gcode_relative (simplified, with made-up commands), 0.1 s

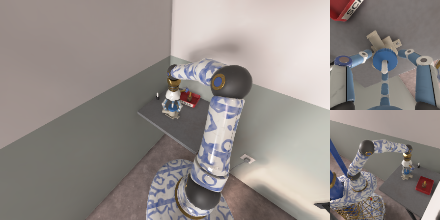R 531 -25 873, 0 -1 -100, -93 37 0, 68, tips 0 -42 147, 36 21 147, -36 21 147. Base. Head -12 48. Camera 17 135 1437, 65 -14 -74, -21 -98 0

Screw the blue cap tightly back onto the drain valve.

G91 G1 X-0.3 Y-0.6 Z0.1 A0.1 B0.0 C7.0 S68.5
